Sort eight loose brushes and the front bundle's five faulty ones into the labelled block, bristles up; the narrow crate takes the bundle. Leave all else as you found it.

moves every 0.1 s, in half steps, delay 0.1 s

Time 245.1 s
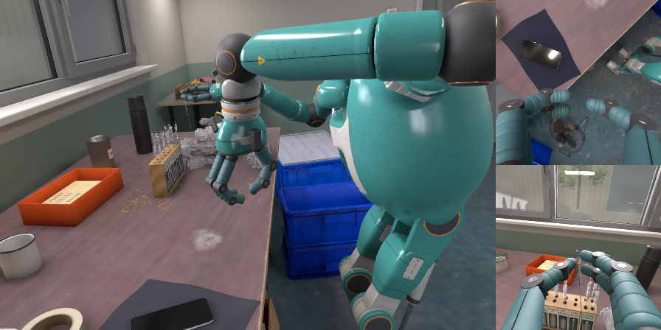C520 R435554577400498503504491600005t500488645i512510647m488510646e550593603 L490571398499600504579498561019t500519630i512482631m488482631e559511365

R466502499492510514500 L499494476493496497500
R480504501495506507500
L499500497
hold
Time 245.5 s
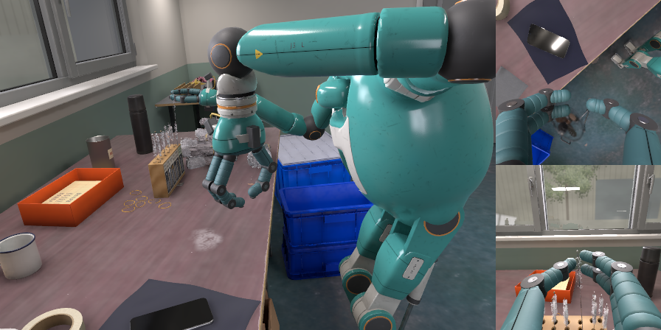C520 R429554577401490511511498599005t500488645i512510647m488510646e548597594 L490570393500600500578500563019t500519630i512482631m488482631e559511365

hold
hold
R488502502498500506500
R479504504496498509500
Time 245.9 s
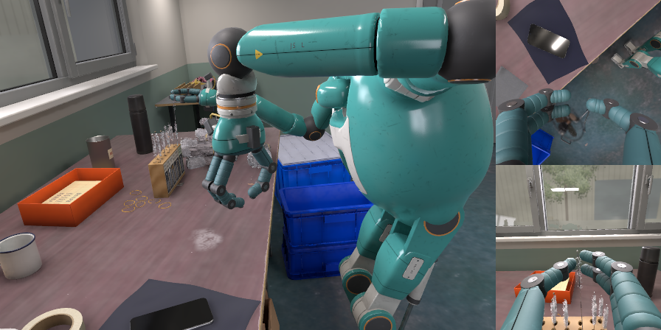C520 R428554577401488511511499599005t500488645i512510647m488510646e548597593 L490570393500600500578500563019t500519630i512482631m488482631e559511365

R481508503
R491510501498500504500
R496510500
R497514501
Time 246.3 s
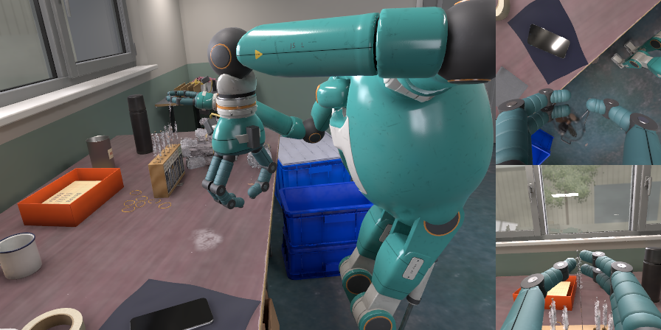C520 R425556578402485511511501599005t500488645i512510647m488510646e547599590 L490570393500600500578500563019t500519630i512482631m488482631e559511365

R500512500
R500514500
hold
Rt500511495i500490496m500493498
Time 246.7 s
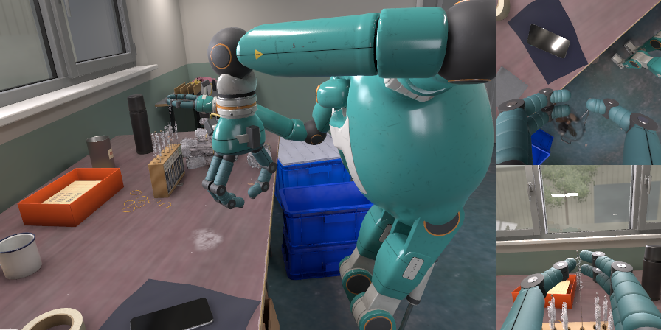C520 R425558578402485511511501599005t500488645i512510647m488510646e548599589 L490570393500600500578500563019t500519630i512482631m488482631e559511365

hold
hold
R497516501501500498500
R494532500499500497500
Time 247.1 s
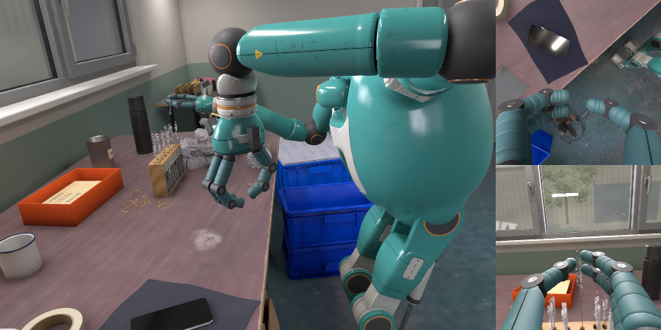C520 R425559578402485511511500599005t500489645i512510647m488511647e548600589 L490570393500600500578500563019t500519630i512482631m488482631e559511365

R494542500500500496500e509506493
R493544501e509506495
R493548501500500496500e509508489
R493550501
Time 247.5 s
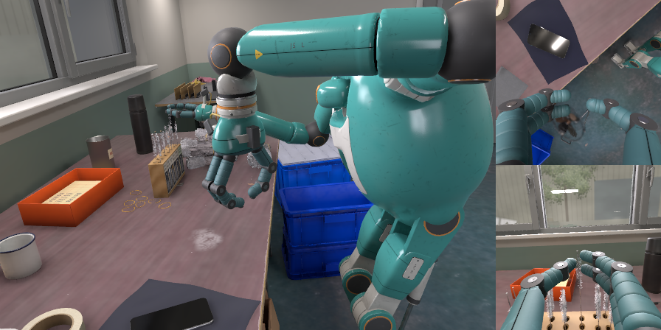C520 R423569578401488511511500599005t500489645i512510647m488511647e550601586 L490570393500600500578500563019t500519630i512482631m488482631e559511365

R494544500499500497500
R494546500500500496500
R496544500500500496500
R497542501
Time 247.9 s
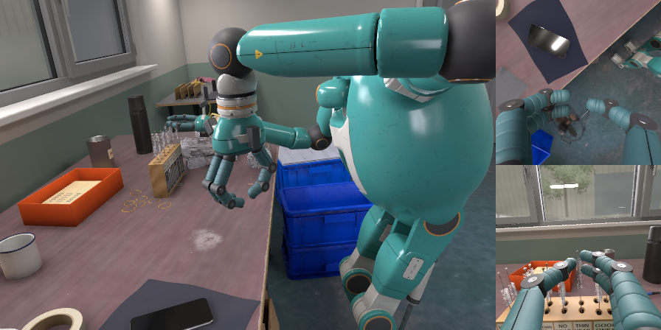C520 R422579578401491511511501599005t500489645i512510647m488511647e552603582 L490570393500600500578500563019t500519630i512482631m488482631e559511365

R497532501499500497500
R500522500t500508497i500492497m500494498
R502510501t500503499i500497499m500498499
R504506502t500499500i500501500m500501500
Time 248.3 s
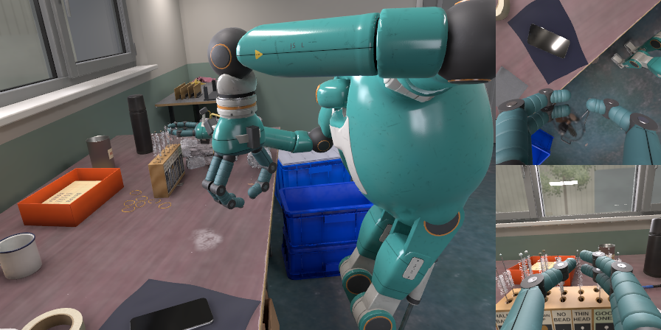C520 R422583578401492511511501599005t500488646i512510647m488511647e553604579 L490570393500600500578500563019t500519630i512482631m488482631e559511365

Rt500498500i500502500m500502500
Rt500497500i500503500m500503500
Rt500496500i500504500m500504500
Ri500505500m500504500
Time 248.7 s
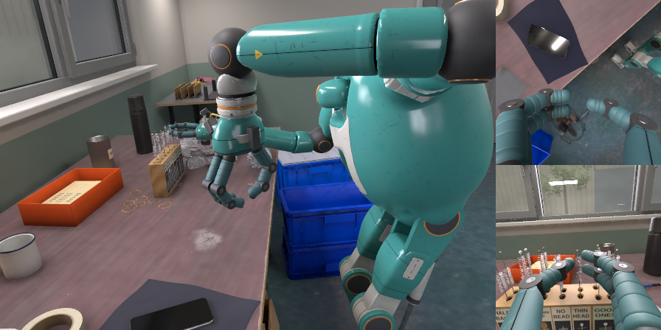C520 R422584578401492511511501599012t500485646i512513647m488514647e553604579 L490570393500600500578500563019t500519630i512482631m488482631e559511365

hold
Ri500502499
R510498498
R528496496
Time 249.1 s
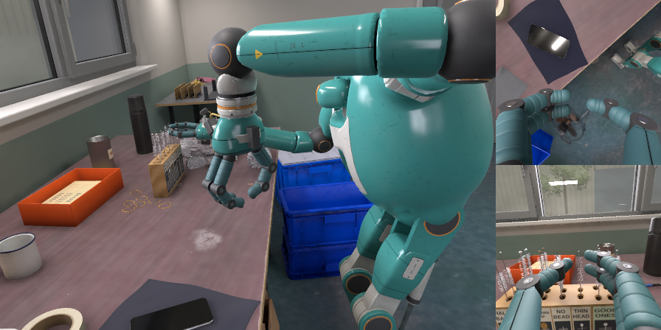C520 R423584578401492511511501599017t500483646i512517647m488516647e554604579 L490570393500600500578500563019t500519630i512482631m488482631e559511365

R542496498e537506520
R550496499503498499500e544504529
R552496506508494492500t500492499i500507500m500508499
R549500514511486483500t500484499i500516500m500516499
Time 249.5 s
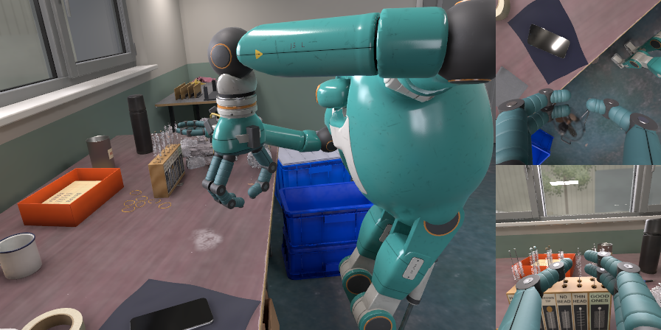C520 R433583578401494509509498600019t500481646i512518646m488518647e563605587 L490570393500600500578500563019t500519630i512482631m488482631e559511365

R551502519517480475500t500477500i500523500m500523500
R557506525524474469500t500474500i500527500m500527500
R561508530525472465500t500477500i500523500m500523500
R563508530526472463500
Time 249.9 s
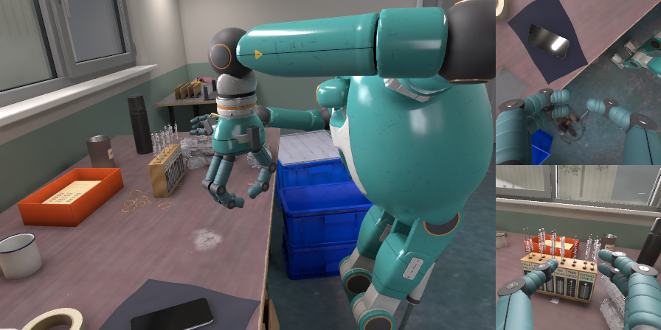C520 R445584583402516492489482598075t500453646i512545647m488545647e569587620 L490570393500600500578500563019t500519630i512482631m488482631e559511365

R563506530526472463500
R561506530526474463500m500503500e509320599 L500500500
R559506529525474465500e501312572
R559504529525472465500
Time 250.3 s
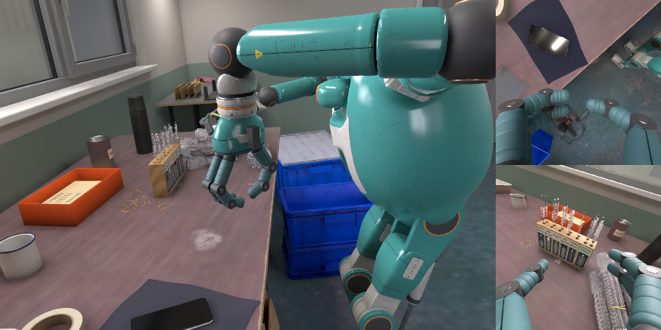C520 R459586588412543479464470588089t500446645i512552647m488552647e572550641 L490570393500600500578500563019t500519630i512482631m488482631e559511365

R558508528523472464500
R556510527523472464500
R554510531525474465500
R549510533526478468500
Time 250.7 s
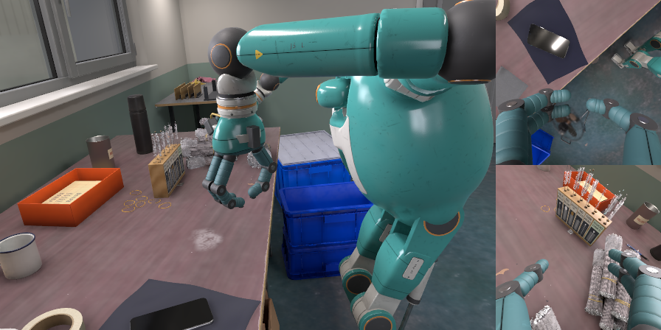C520 R471589594432568474439467572089t500446645i512552647m488553647e569514642 L490570393500600500578500563019t500519630i512482631m488482631e559511365

R548516531525476467500
R553526528526472463500
R556532527528468459500
R558538528528468458500
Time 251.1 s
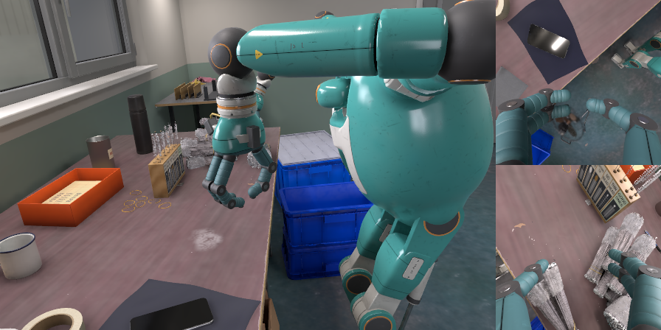C520 R483595601458588479419473552089t500446645i512552647m488553647e568509641 L490570393500600500578500563019t500519630i512482631m488482631e559511365

R553538528528468459500
R551540528528470459500
R546538525525474465500
R535530519522478472500
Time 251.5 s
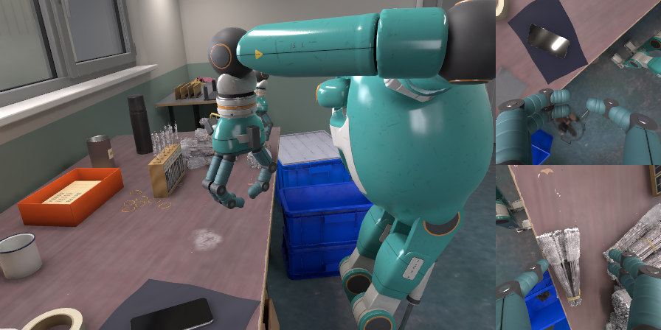C520 R495603607488599491405491529089t500446645i512552647m488553647e565517642 L490570393500600500578500563019t500519630i512482631m488482631e559511365

R526522515517484479500
R518514509510490487500
R510508506506494492500
hold
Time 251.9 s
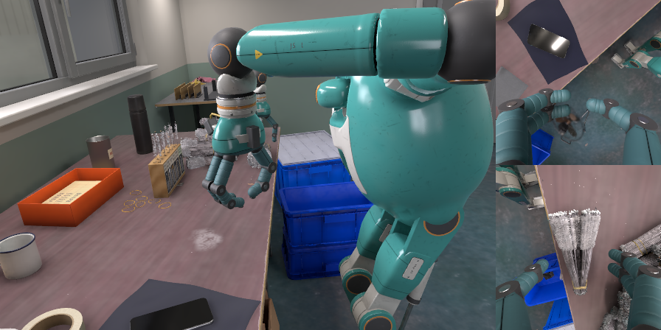C520 R499607610500600500402500519089t500446645i512552647m488553647e562522642 L490570393500600500578500563019t500519630i512482631m488482631e559511365

R500502500
hold
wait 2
R500514500
R500532500
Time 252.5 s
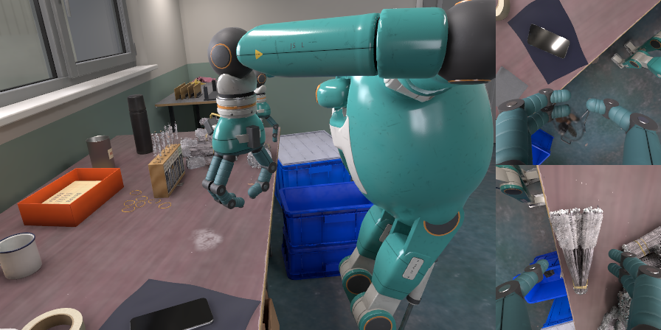C520 R499607610500600500402500519089t500446645i512552647m488553647e562523642 L490570393500600500578500563019t500519630i512482631m488482631e559511365

R500544500
R502548501
R502540501
R500530500
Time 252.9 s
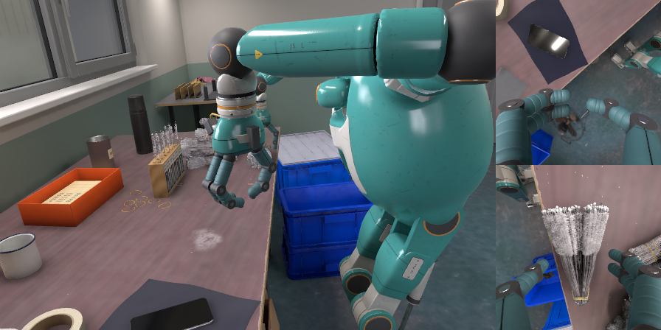C520 R500617610500600500402500519089t500446645i512552647m488553647e560529642 L490570393500600500578500563019t500519630i512482631m488482631e559511365

R500526500
R501524498
R500514500
hold
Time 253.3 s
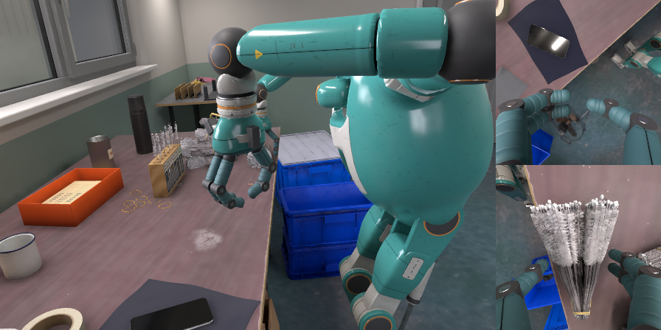C520 R500622610500600500402500519089t500446645i512552647m488553647e560532642 L490570393500600500578500563019t500519630i512482631m488482631e559511365

hold
Rt500506500i500496500m500496500
Rt500507500m500495500
Ri500495500
Rt500502500i500495500m500495500
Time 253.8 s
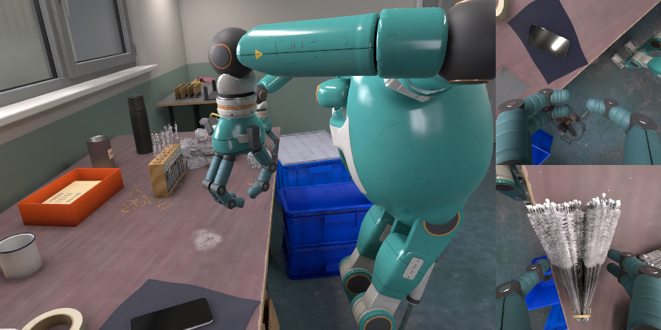C520 R499622610500600500402500519081t500451645i512549647m488549647e560532642 L490570393500600500578500563019t500519630i512482631m488482631e559511365

Ri500495500m500495500
Rt500501500i500495500m500495500
Rt500502500i500495500m500495500
Rt500503500i500495500m500495500
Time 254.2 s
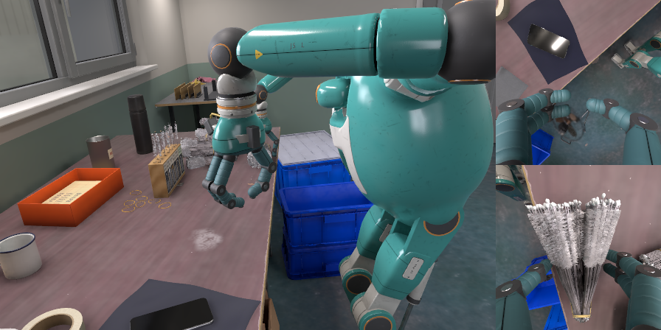C520 R499622610500600500402500519075t500452645i512544647m488544647e560532642 L490570393500600500578500563019t500519630i512482631m488482631e559511365

Rt500503500i500501500m500495500
Rt500504500i500501500m500495500
Rt500505500m500495500
Rt500505500m500500499
Ri500497500m500496500
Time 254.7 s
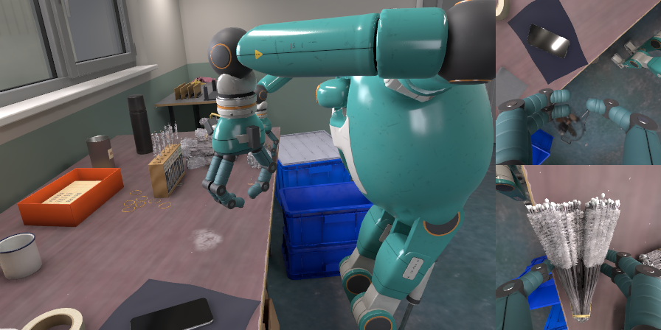C520 R500622610500600500402500519068t500457646i512545647m488540646e560532642 L490570393500600500578500563019t500519630i512482631m488482631e559511365

Rt500512499i500490500m500489499
Rt500520496i500483498m500482497
Rt500522496i500482498m500481497
Rt500522495i500482497m500479496
Rt500522495m500479496
Ri500483497
hold
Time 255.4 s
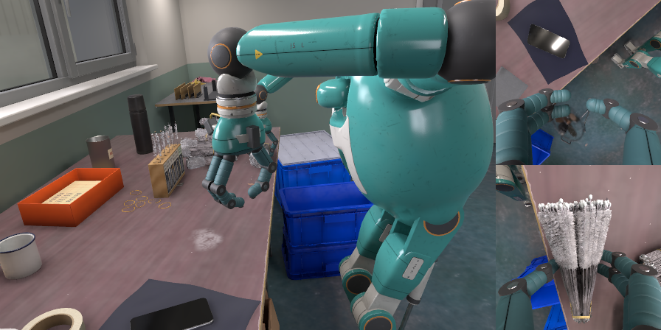C520 R499622610500600500402500519054t500464645i512537646m488534646e560532642 L490570393500600500578500563019t500519630i512482631m488482631e559511365

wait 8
R500480500
R502458501
R505442504
R517438507500496500500
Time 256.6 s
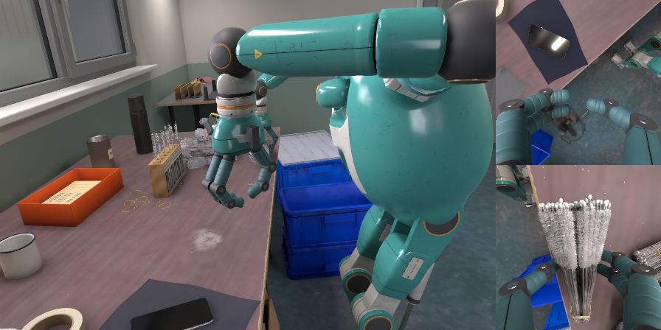C520 R500615611500600500402500519054t500464645i512536647m488534646e561527642 L490570393500600500578500563019t500519630i512482631m488482631e559511365

R533454516500484500500
R550480525500472500500
R564498533500468500500
R569504537500468500500
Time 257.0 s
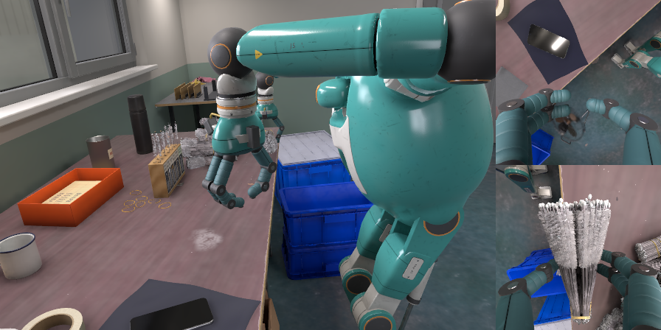C520 R510610616499600500400499502054t500464645i512536646m488534646e568512642 L490570393500600500578500563019t500519630i512482631m488482631e559511365

R557504530500472500500
R537502520500482500500
R518500508499492497500
hold
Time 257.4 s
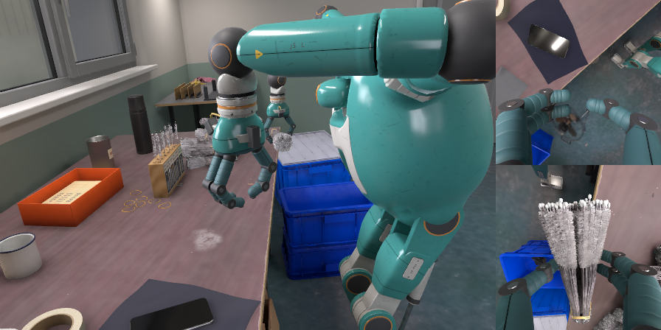C520 R519611620500600500401500487054t500464645i512536647m488534646e571503640 L490570393500600500578500563019t500519630i512482631m488482631e559511365

R500498500500500500500
hold
hold
hold
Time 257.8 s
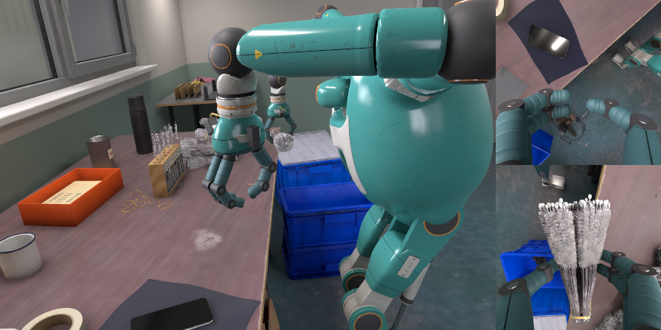C520 R519611620500600500401500487054t500464645i512536647m488534646e571503640 L490570393500600500578500563019t500519630i512482631m488482631e559511365

B498498500
B495495499
B491491498
B487487498
B483484498
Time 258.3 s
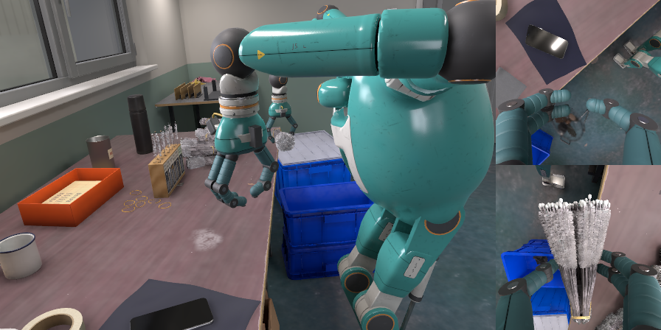C520 R522611623500600500401500488054t500464645i512536647m488534646e576503643 L492570396500600500578500563019t500519630i512482631m488482631e562511369

B480481497
B476478497
B473475496
B471472496
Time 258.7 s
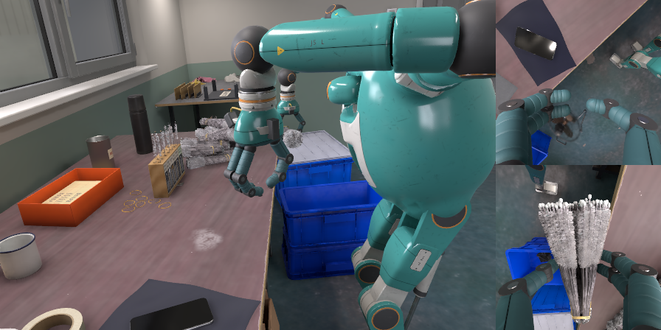C520 R532611632500600500401500488054t500464645i512536647m488534646e587503652 L500570406500600500579500562019t500519630i512482631m488482631e571511378

B469470495
B466468495
B464466495
B462464495
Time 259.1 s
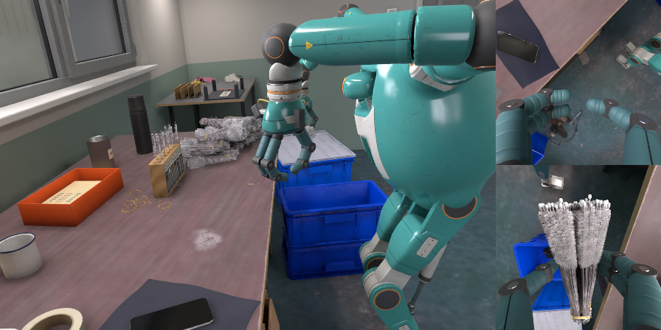C520 R549611646500600500401500490054t500464645i512536647m488534646e604503666 L513570420500600500579500561019t500519630i512482631m488482631e584511392

B460463494
B460462494
B460462494
B459461494
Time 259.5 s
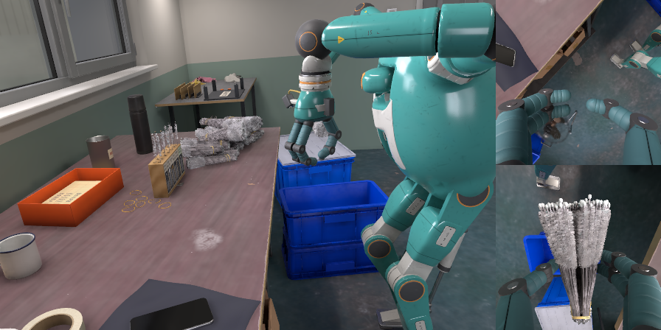C520 R569611663500600500400500492054t500464645i512536647m488534646e625503681 L530570437500600500580500559019t500519630i512482631m488482631e599511408

B459461494
B459461494
B460462494
B462464495
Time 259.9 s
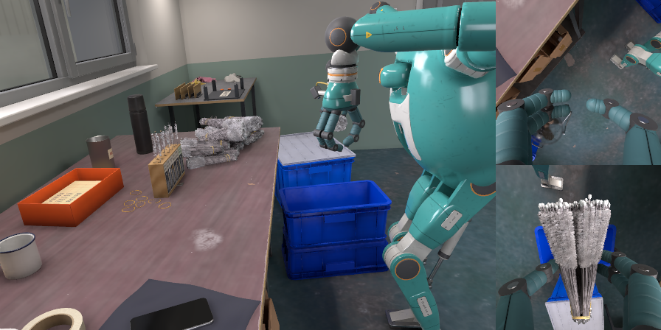C520 R590611680500600500400500494054t500464645i512536647m488534646e646503697 L547570455500600500582500558019t500519630i512482631m488482631e616511424

B463465495
B465467495
B467469495
B469471496
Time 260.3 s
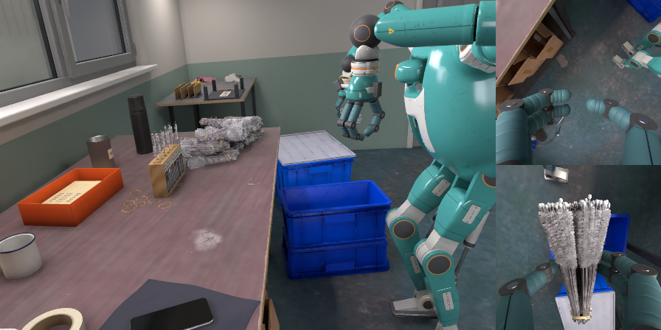C520 R609611694500600500400500495054t500464645i512536647m488534646e665503710 L562570470500600500582500557019t500519630i512482631m488482631e630511438

B472474496
B476477496
B479479497
B482482497
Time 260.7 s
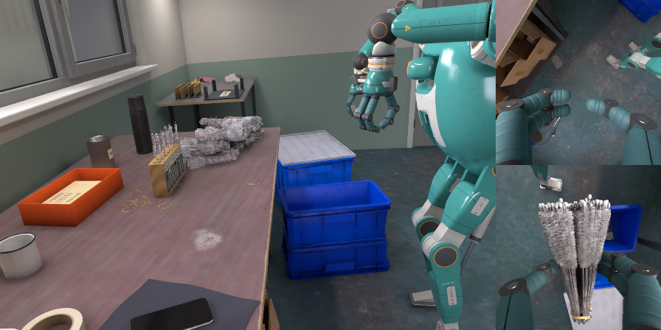C520 R623611705500600500400500496054t500464645i512536647m488533646e678503720 L574570481500600500583500556019t500519630i512482631m488482631e641511448

B485486498
B489490498
B493493499
B496497500
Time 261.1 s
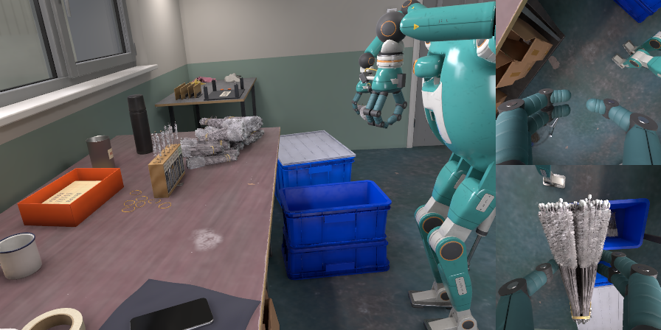C520 R630611710500600500400500497054t500464645i512536647m488533646e685503724 L580570487500600500583500555019t500519630i512482631m488482631e646511453

hold
hold
hold
hold
